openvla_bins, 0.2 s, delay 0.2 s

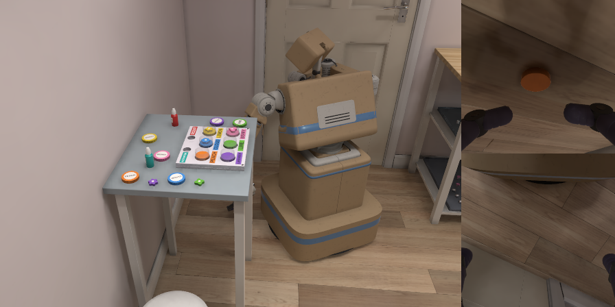R 357 -135 2341, 2 85 53, -94 20 -28, 126, tips 0 -74 146, 0 74 147. L 36 307 2326, -20 45 87, -91 24 -33, 45, tips 0 31 130, 0 -30 131. Base. Camera 1559, -2 -84 -54

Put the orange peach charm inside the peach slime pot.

128 128 128 128 128 128 255 128 128 128 128 128 128 128 128 128 129 128 130 91 128 128 128 128 128 128 128 128 128
